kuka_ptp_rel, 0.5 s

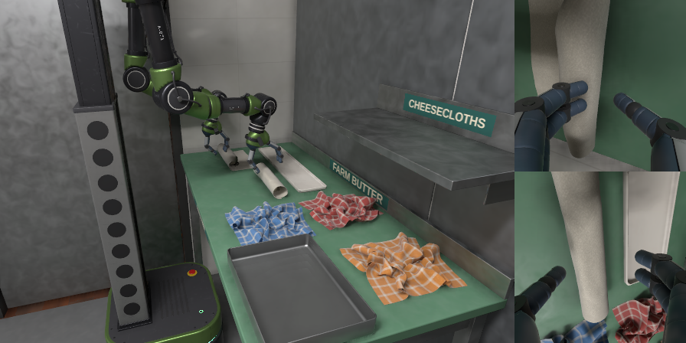R joints -16 0 85 5 -102 17, 462 -116 892, 38 0 -93, 93 -1 38, 79, tips 0 -49 146, 12 47 147, -12 48 147. L joints -3 -16 94 2 -102 3, 339 207 858, 28 0 -96, -96 -1 -28, 29, tips 0 24 146, 12 -22 147, -12 -23 147. Torso joints 827. Base. Camera 36 -1312 1393, 28 88 -39, 95 -31 -1

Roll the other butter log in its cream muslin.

R: GRIP(79.8)
L: PTP_REL {A1 0.29, A2 3.66, A3 -2.91, A4 -0.11, A5 -0.77, A6 -0.28}
L: GRIP(29.5)
